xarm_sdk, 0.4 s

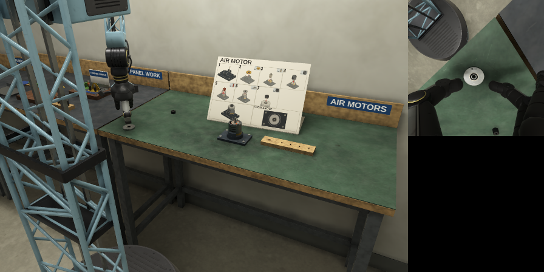R 394 200 44, 0 0 -100, 65 76 0, 52, tips 0 -38 161, 30 125 157, 0 36 163, -30 125 157. Camera -506 -778 625, 75 47 -47, 53 -85 -2
arm.set_servo_cartesian([393.7, 200.2, 43.5, 180.0, 0.1, 139.4])
arm.set_gripper_position(288)
arm.move_thumb(0.0, -38.5, 160.8)
arm.move_index(30.3, 124.6, 156.8)
arm.move_middle(0.0, 36.4, 163.0)
arm.move_ring(-30.3, 124.8, 156.6)

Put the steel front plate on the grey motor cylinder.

arm.set_servo_cartesian([392.6, 195.3, 13.5, 179.9, 0.1, 139.4])
arm.set_gripper_position(291)
arm.move_thumb(0.0, -38.4, 160.8)
arm.move_index(30.3, 125.3, 156.9)
arm.move_middle(0.0, 36.1, 163.2)
arm.move_ring(-30.3, 124.6, 156.4)
